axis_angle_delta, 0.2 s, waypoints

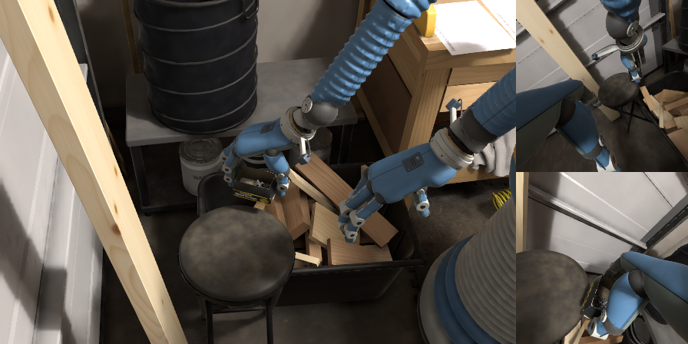R 825 -202 230, -1 -2 -100, 87 -49 0, 106, tips 26 10 198, 37 142 200, 7 142 199, -22 137 194. L 571 45 343, 0 0 -100, -100 0 0, 154, tips 26 17 196, 37 -167 198, 7 -168 200, -22 -169 194. Camera 992 822 1318, -11 -69 -71, -99 16 0

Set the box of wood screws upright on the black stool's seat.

right position: 3.4 6.4 0.5; rotation: 0.46 -0.10 0.88 3.7; gripper: 9.2; thumb: 0.1 2.4 -0.1; index: 0.0 -1.5 0.0; middle: 0.0 -1.0 -0.1; ring: 0.0 0.0 0.0
left position: 0.0 -0.1 0.0; rotation: -0.04 0.82 -0.57 0.1
